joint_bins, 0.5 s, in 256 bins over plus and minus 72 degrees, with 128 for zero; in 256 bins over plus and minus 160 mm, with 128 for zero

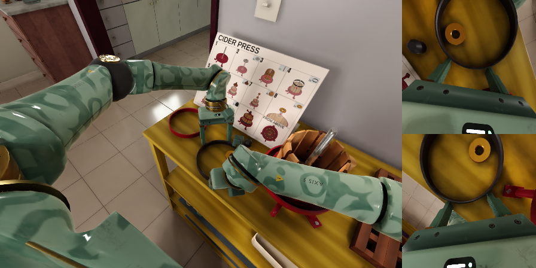R joints 81 -2 -103 93 -148 80 39, 406 125 816, 24 23 -94, 66 -75 -1, 80. L joints 84 36 -95 67 -105 94 -139, 528 233 816, -26 -22 -94, -66 75 0, 80. Torso joints 298. Base. Camera 147 43 1331, 55 37 -75, 55 -83 0

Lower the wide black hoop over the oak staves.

129 127 129 127 129 128 127 186 129 129 128 131 128 128 130 185 128 128 128 128
